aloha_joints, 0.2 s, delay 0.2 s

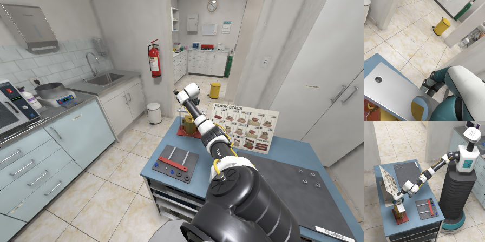R joints 36 49 65 14 -80 42, 468 -693 1075, 0 -1 -100, 45 -89 1, 50, tips 15 13 125, 24 78 125, 7 78 125, -10 43 56, -22 42 51. Torso joints 442. Base. Head -51 38. Camera 47 -74 1558, 50 -61 -62, -77 -63 0
[0.626, 0.858, 1.135, 0.253, -1.394, 0.731, 0.52, 0.015, 0.013, 0.125, 0.024, 0.078, 0.125, 0.007, 0.078, 0.125, -0.010, 0.043, 0.056, -0.022, 0.042, 0.051, 0.442, 0.000, 0.000, 0.000, -0.883, 0.663]

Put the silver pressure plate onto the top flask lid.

[0.593, 0.849, 1.122, 0.252, -1.354, 0.749, 0.36, 0.018, 0.046, 0.116, 0.023, 0.061, 0.122, 0.006, 0.062, 0.121, -0.011, 0.042, 0.056, -0.021, 0.041, 0.051, 0.442, 0.000, 0.000, 0.000, -0.883, 0.663]
